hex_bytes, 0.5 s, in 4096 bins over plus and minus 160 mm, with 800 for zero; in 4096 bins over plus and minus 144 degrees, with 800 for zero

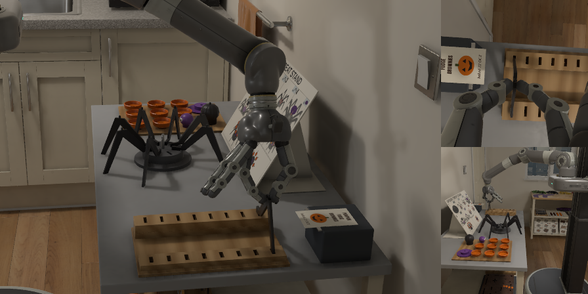R 117 657 1397, 7 92 -39, -98 0 -19, 3, tips 0 -14 176, 30 122 160, 0 12 178, -30 125 157. Base. Camera 781, 1 37 93, 100 -3 0

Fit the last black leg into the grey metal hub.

83E80372D800800800FFF80091A76080074A8918006656E880075D882800800800
